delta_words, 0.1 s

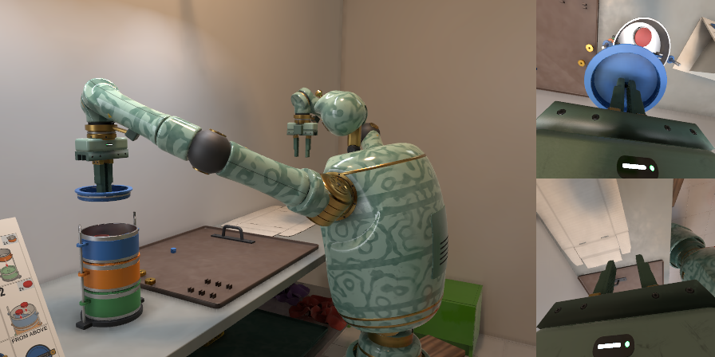R 133 154 1773, 1 100 0, 87 -1 -50, 36. L -376 180 1041, 1 100 0, -52 0 -85, 7. Base. Camera 462, 0 14 99, 100 -1 0

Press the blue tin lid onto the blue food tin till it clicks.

R right 0 L left 2 down 19 near 3 ccw 1 close 7 B500500500
